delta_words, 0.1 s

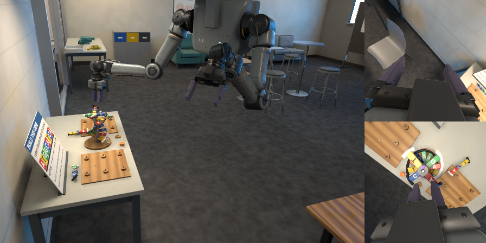R -507 572 1590, -4 99 -15, -94 1 33, 28. L 81 307 898, -34 65 -67, -89 0 46, 94. Base. Camera 854, 1 40 92, 100 -4 0

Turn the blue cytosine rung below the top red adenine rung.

R right 10 near 7 tipaway 1 cw 16 open 2 L right 0 B500500500
